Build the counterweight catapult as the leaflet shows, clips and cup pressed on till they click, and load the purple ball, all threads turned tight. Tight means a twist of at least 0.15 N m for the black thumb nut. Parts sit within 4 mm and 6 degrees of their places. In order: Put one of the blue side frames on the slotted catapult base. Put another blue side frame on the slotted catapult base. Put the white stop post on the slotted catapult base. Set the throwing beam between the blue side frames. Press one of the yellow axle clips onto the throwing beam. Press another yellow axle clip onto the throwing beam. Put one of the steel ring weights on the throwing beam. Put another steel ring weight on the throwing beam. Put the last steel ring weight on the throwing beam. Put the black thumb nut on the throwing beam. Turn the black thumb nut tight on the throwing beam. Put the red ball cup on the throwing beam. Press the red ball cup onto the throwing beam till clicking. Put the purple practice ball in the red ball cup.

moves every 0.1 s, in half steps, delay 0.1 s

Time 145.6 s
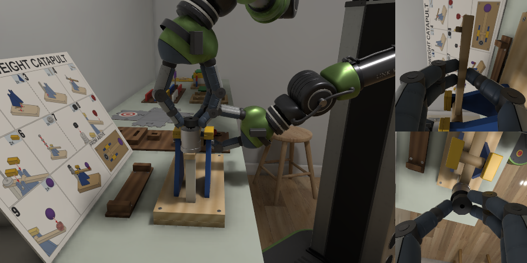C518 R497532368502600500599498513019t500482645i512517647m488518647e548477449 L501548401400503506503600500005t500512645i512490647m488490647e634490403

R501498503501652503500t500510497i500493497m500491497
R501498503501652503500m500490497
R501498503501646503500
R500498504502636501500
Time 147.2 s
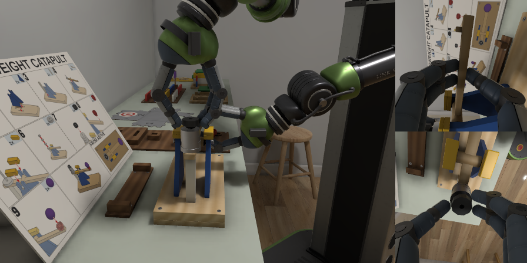C518 R497533368501600501590498544026t500478645i512521647m488521647e549479453 L501548401400504506503600500005t500512645i512490647m488490647e634490403

R498496499497402503500i500495500m500494500
R497496501497456503500t500499500i500495500m500499500
R499498502499522502500t500504499i500497499m500498499
R501500503500580500500t500509497i500494498m500495498
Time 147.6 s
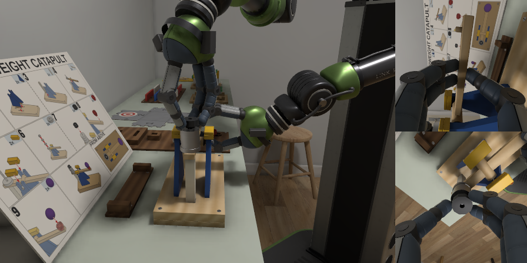C518 R497532367500600500569500573021t500479646i512518647m488518647e549481457 L501547401400503506503600500005t500512645i512490647m488490647e634490403

R501500503501620498500t500513495i500492496m500493497
R501498503500640500500m500492497 Lt500490496i500508497m500510495
R498498504499648502500t500511496i500492497
R499498502501652503500m500491497
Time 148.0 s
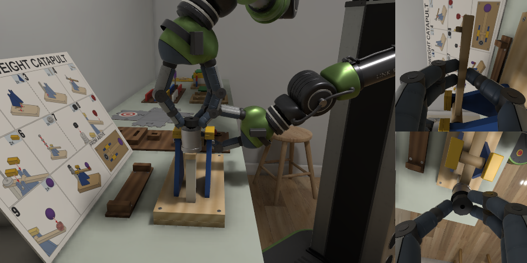C518 R497533368502600500599498513019t500482645i512517646m488518646e549477449 L501548401400504506503600500005t500512645i512490647m488490646e634490403

R499498502501652503500
R501496503501652503500
R501496503501646503500
R501496503502636501500
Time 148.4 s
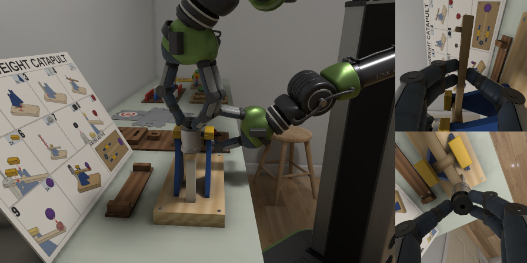C518 R497533368500600499577499437019t500482645i512517646m488518646e544468437 L501547401400503506503600500005t500512645i512490647m488490646e634490403

R500496504502600501500t500505499i500496499m500496499
R498496504502544501500t500501500i500499500m500500501
R501496503500478500500t500499500i500501500m500502500
R499498502500420500500t500498500i500503500m500503500
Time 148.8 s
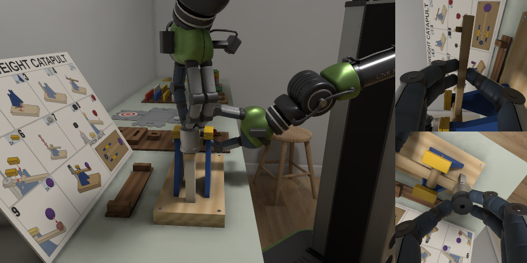C518 R497532368500600500550500413021t500480645i512518647m488519647e540462431 L501548401400504507504600500005t500512645i512490647m488490646e634490403

R502498501500380500500t500498499
R500498500500360500500
R501498503500352500500
R499498502499350502500i500501500m500501500
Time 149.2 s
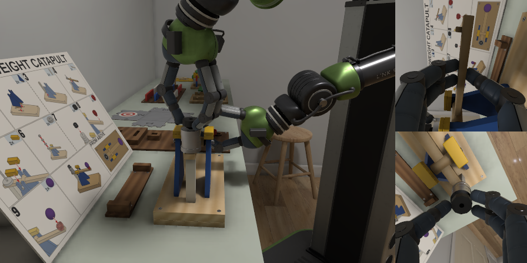C518 R497533367501600500593499464025t500478645i512521647m488521647e546472441 L501548401400504507504600500005t500512645i512490647m488490646e634490403

R499498502499348502500t500499501i500502500
R499498502498348504500
R499498502498354504500t500503501i500495500m500494500
R499498502498366504500t500504500i500495500
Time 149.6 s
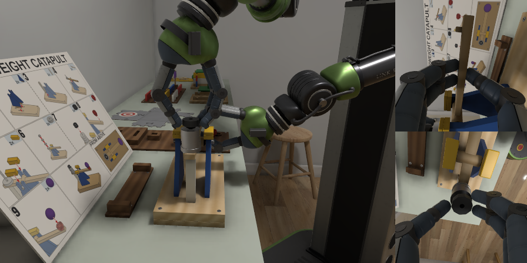C518 R497533367501600501590499544026t500478645i512521647m488521647e549479453 L501548401400504507504600500005t500512645i512490647m488490646e634490403

R498496499497402503500t500505500i500495500
R498496499497456501500t500501500m500499500
R499498502497522501500t500504499i500496499m500497499
R500498504500580500500t500507497i500492497m500494498
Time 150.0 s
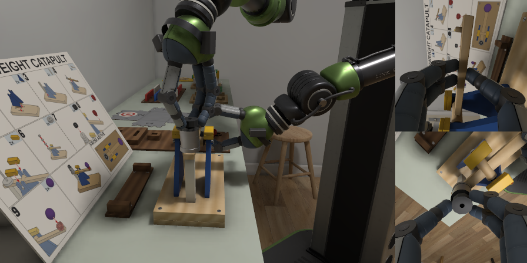C518 R497532367500600500569500573020t500480646i512519647m488517647e549481457 L501547401400504507504600500005t500512645i512490647m488490646e634490403

R501500503500620500500
R501498503500640500500t500508498m500494498
R499498502501648503500t500508498
R498498504501652503500
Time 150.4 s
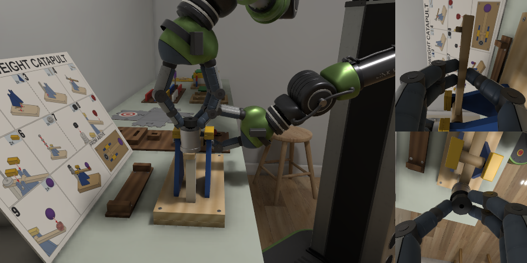C518 R497533368501600500599499513018t500481645i512517646m488516647e549477449 L501548401400504507504600500005t500512645i512490647m488490646e634490403

R498498504501652503500
R501496503501652503500
R501496503501646503500
R503496503502636501500
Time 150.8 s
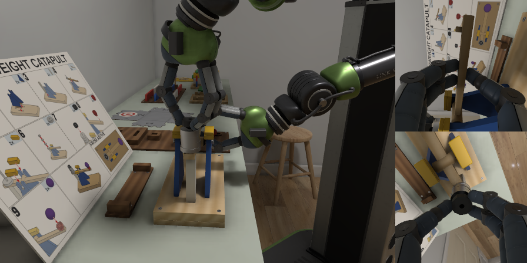C518 R497533368500600499577499437018t500481645i512518646m488516647e544467436 L501548401400503507503600500005t500512645i512490647m488490646e634490403

R500496504502598501500t500504499i500497499m500497499
R500496504502544501500t500501500i500499500m500499500
R500498504500478500500t500499500i500501500m500502500
R501498503500420500500t500497500i500503500m500503500
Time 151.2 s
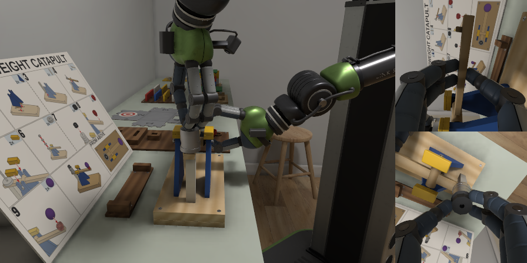C518 R497533368500600500550500413020t500480646i512519647m488517647e540461431 L501548401400504507504600500005t500512645i512490647m488490646e634490403

R501498503500380500500t500496500i500504500m500504500
R499498502500360500500
R499498502499352502500
R499498502499350502500m500502500
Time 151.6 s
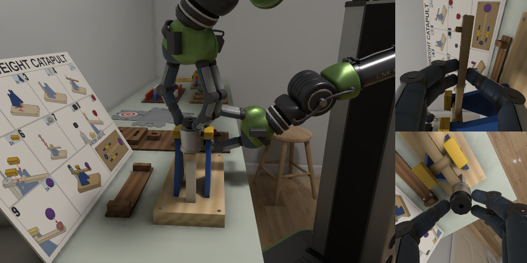C518 R497533368501600500593499464028t500477646i512522647m488521647e546472441 L501547401400504507503600500005t500512645i512490647m488490646e634490403

R499498502499348502500
R499498502499348502500
R499496502498354504500t500506500i500494500m500494500
R500496500497366503500
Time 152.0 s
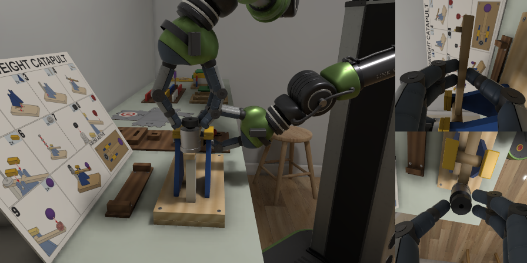C518 R497533368502600501590498544027t500478646i512522647m488521647e549479453 L501548401400504507504600500005t500512645i512490647m488490646e634490403

R498496499497394503500t500506500i500494500m500494500
R498496499497434503500t500501500i500494500m500499500
Rt500503499i500497499m500497499
Rt500507497i500495497m500493497
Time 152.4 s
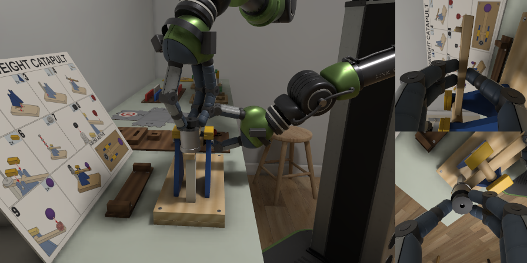C518 R497532367500600500561500579020t500481646i512517648m488518647e549481457 L501547401400503507503600500005t500512645i512490647m488490646e634490403

Rt500510496i500494497m500492497
Rt500509497
hold
hold
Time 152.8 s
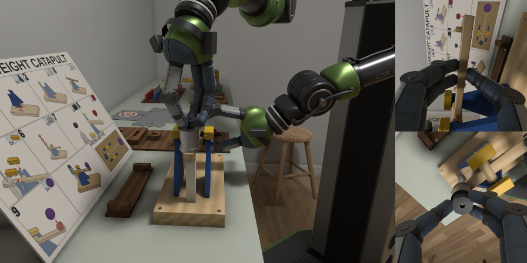C518 R497533367500600500560500580018t500482645i512517647m488517647e549481458 L501548401400504507504600500005t500512645i512490647m488490646e634490403

hold
hold
hold
hold
R501498503500514500500
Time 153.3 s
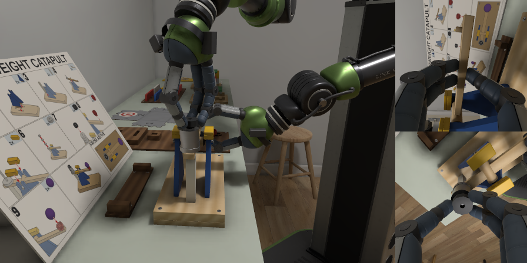C518 R497533367500600500560500580018t500482645i512517647m488517647e549481458 L501548401400504507504600500005t500512645i512490647m488490646e634490403

R501498503500536500500
R503498503501574498500
R503498503501608498500 Lm500509497
R501498503502634501500
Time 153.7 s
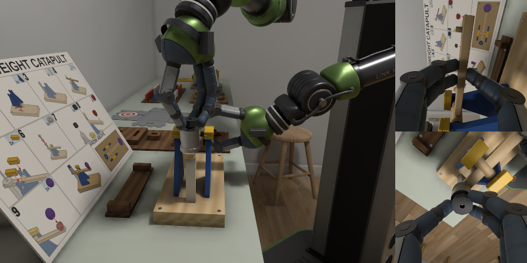C518 R497533368501600500581499558018t500482645i512517647m488517647e549480455 L501548401400504507504600500005t500512645i512490647m488490646e634490403

R501498503501646503500
R499498502501650503500
R498498504501652503500
R499498502501652503500
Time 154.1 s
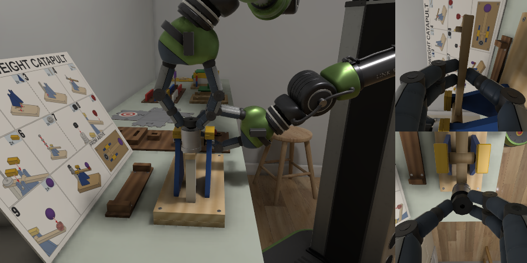C518 R497533368501600500598499482018t500482645i512517646m488517647e547474444 L501548401400503507503600500005t500512645i512490647m488490647e634490403

R501498503501650503500
R501496503501640503500
R500496504502622501500t500507498m500494498
R500496504502572501500t500502499i500498499m500498499
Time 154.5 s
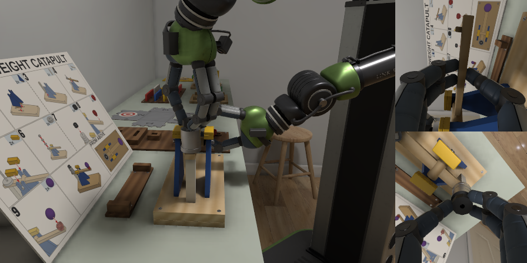C518 R497533368500600499558500419018t500482645i512517646m488517647e541463432 L501548401400503506503600500005t500512645i512490647m488490647e634490403

R500496504502514501500t500499500i500501500m500501500
R501498503500446500500t500498500i500502500m500502500
R502498501498398499500t500497500i500503500m500503500
R502498501498368499500t500496500i500504500m500504500
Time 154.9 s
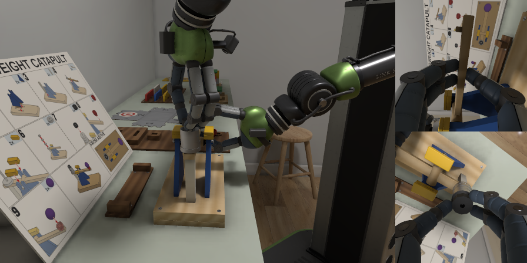C518 R497533368500600500566500425023t500479646i512520647m488519647e542465434 L501548401400503507503600500005t500512645i512490647m488490647e634490403

R501498503500354500500
R499498502501350503500
R498498504501348503500
R499498502499348502500
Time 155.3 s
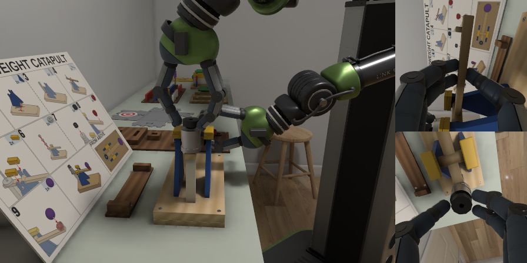C518 R497533367501600500600499494029t500476646i512523647m488522647e548475446 L501548401400503507503600500005t500512645i512490647m488490647e634490403

R499498502499350502500t500505500i500495500m500495500
R500498500497360501500m500494500
R499496502497380503500t500505500i500495500m500494500
R500496500497430503500i500495500m500499500
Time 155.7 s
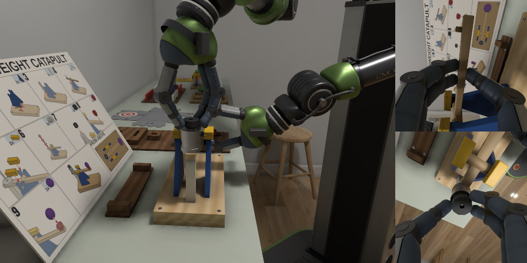C518 R497533367501600501576498566021t500480646i512518647m488518647e549480456 L501548401400504507504600500005t500512645i512490647m488490647e634490403

R499498502497488503500t500501500i500495500
R499498502500552500500t500504499i500498499m500496499
R501500503500602500500t500507497i500496498m500492497
R501498503500632500500t500510496i500495498m500491497
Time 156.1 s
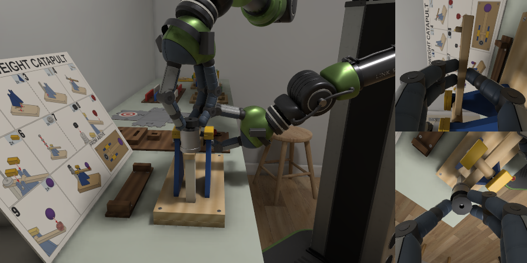C518 R497533368501600501581499558019t500481646i512516647m488518647e549480455 L501548401400504506504600500005t500512645i512490647m488490647e634490403

R499498502499646502500i500495498
R499498502501650503500
R499496502501652503500t500508498
R499496502501652503500
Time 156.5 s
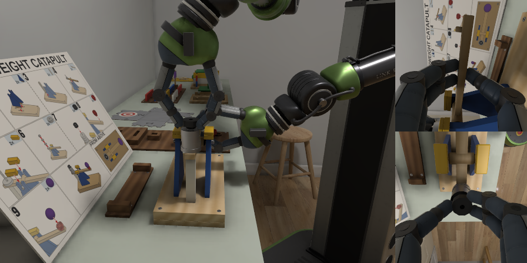C518 R497533368501600500598499483018t500482645i512516646m488517647e547474445 L501548401400503506503600500005t500512645i512490647m488490647e634490403

R499496502501650503500
R500496504501642503500t500509497i500495498
R500496504502622501500t500507498i500496499m500493498
R500496504502572501500t500502499i500499499m500498499
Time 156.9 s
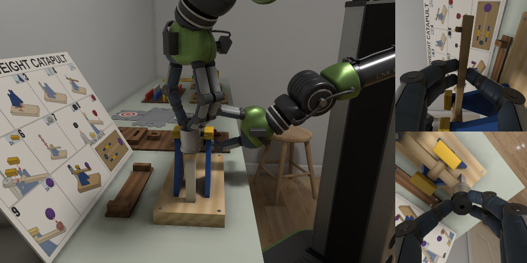C518 R497533368500600499558500419018t500482646i512516646m488517647e541463432 L501548401400503506503600500005t500512645i512490647m488490647e634490403

R501496503502514501500t500499500i500501500m500501500
R501498503500448500500t500498500i500502500m500502500
R502498501498398499500t500497500i500503500m500503500
R501498503500366500500t500496500i500504500m500504500
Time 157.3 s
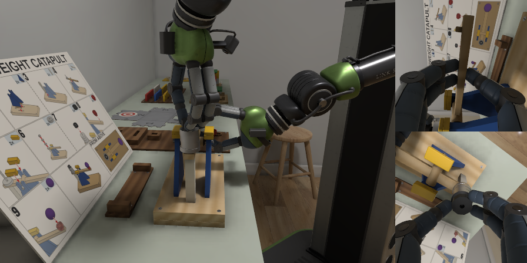C518 R497533368500600500565500424023t500479646i512519646m488519647e542465434 L501548401400503507503600500005t500512645i512490647m488490647e634490403

R501498503500354500500
R499498502501350503500
R499498502499348502500
R499498502499348502500i500501500
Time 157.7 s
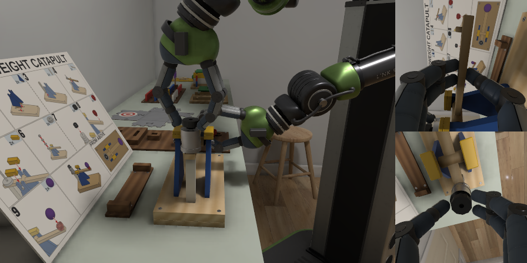C518 R497533367501600500600499494029t500476646i512522646m488522647e548475446 L501548401400503507503600500005t500512645i512490647m488490647e634490403

R499498502499350502500t500505499i500496500m500495499
R499498502497360501500m500494499
R497496501497380503500t500505500i500495500m500494500
R498496499497430503500t500504500i500495500m500495500
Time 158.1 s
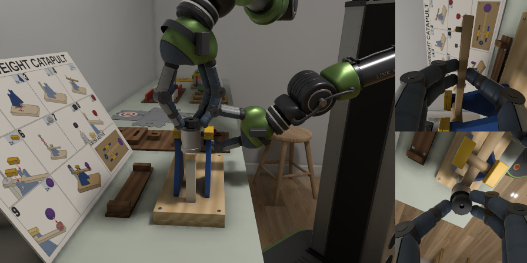C518 R497533368501600501576498565021t500480645i512518646m488518647e549480456 L501548401400504506504600500005t500512645i512490647m488490647e634490403

R499498502497488503500t500499500i500495500m500501500
R501498503500552500500t500503499i500498499m500497499
R501500503500602500500t500507497i500496498m500494497
R501498503500632500500t500509497m500493498
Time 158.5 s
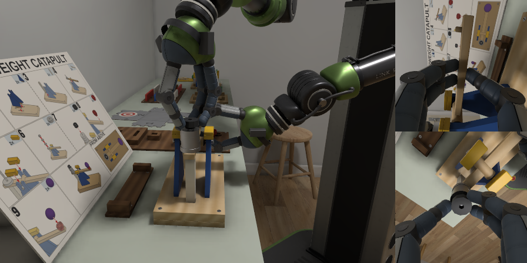C518 R497533368501600500581499558019t500481645i512516646m488518647e549480455 L501548401400504506504600500005t500512645i512490647m488490647e634490403

R499498502501646503500i500496499m500492498
R499498502501650503500i500496499m500492498
R499498502501652503500t500508497
R499498502501652503500t500509497i500495498m500491497
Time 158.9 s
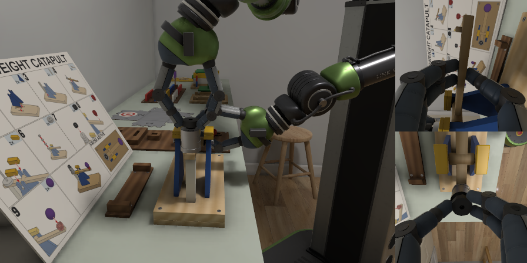C518 R497533368501600500598499483018t500481645i512516646m488518647e547474445 L501548401400503506503600500005t500512645i512490647m488490647e634490403

R499496502501650503500t500510497
R501496503501642503500i500494498
R500496504502622501500t500507498i500496499m500493498
R500496504502572501500t500502499i500499499m500498499
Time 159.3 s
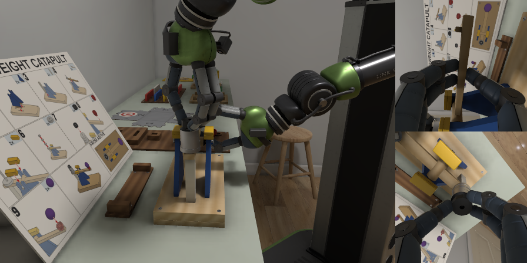C518 R497533368500600499558500419018t500482645i512515646m488518647e541463432 L501547401400503506503600500005t500512645i512490647m488490647e634490403

R501496503502514501500t500499500i500501500m500501500
R501498503500448500500t500498500i500502500m500502500
R502498501498398499500t500497500i500503500m500503500
R502498501500366500500
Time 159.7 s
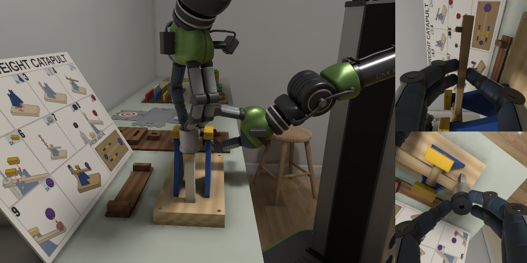C518 R497533368500600500565500424023t500479645i512518646m488520647e542465434 L501547401400503507503600500005t500512645i512490647m488490647e634490403

R501498503500354500500t500498500i500502500
R499498502501350503500i500501500
R499498502499350502500t500501500i500502500m500501500
R499498502499348502500t500500501i500502500
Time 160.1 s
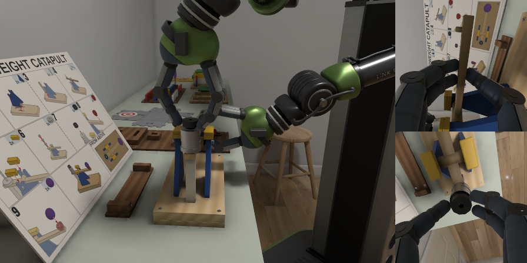C518 R497533367501600500600499494026t500477645i512520646m488522647e548475446 L501548401400503507503600500005t500512645i512490647m488490647e634490403

R499498502499350502500t500503501i500497501m500495500 Lm500510496
R499498502499360502500t500504500
R497496501497376503500t500506500i500495500m500494500
R500496500497414503500t500501500i500494500m500498500
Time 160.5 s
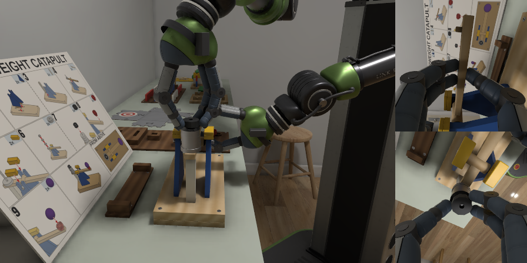C518 R497533367501600501576498566021t500480646i512518647m488518647e549480456 L501548401400504506504600500005t500512645i512490647m488490647e634490403

Ri500497500m500500499
R500498500497480501500t500505498i500497499m500495498
Rt500510496i500494497m500492497
hold
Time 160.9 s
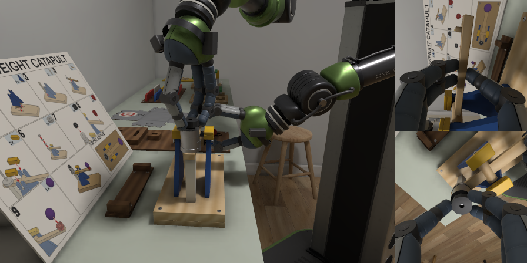C518 R497533367500600500560500580019t500481646i512517647m488518647e549481458 L501547401400503506503600500005t500512645i512490647m488490647e634490403

Rm500493498
hold
R501498503500508500500i500493498m500492498
R501496503500524500500
R501498503502554501500
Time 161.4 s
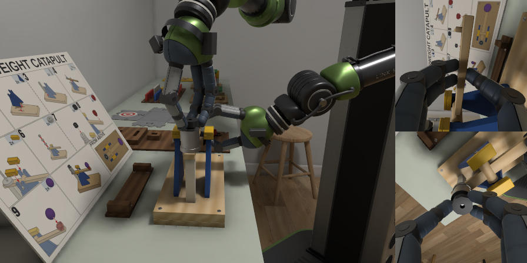C518 R497533367500600500561500579019t500482645i512517647m488518647e549481457 L501548401400504506504600500005t500512645i512490647m488490647e634490403

R503498503502592501500
R501498503502622501500t500509497
R501498503499642502500
R499498502499650502500
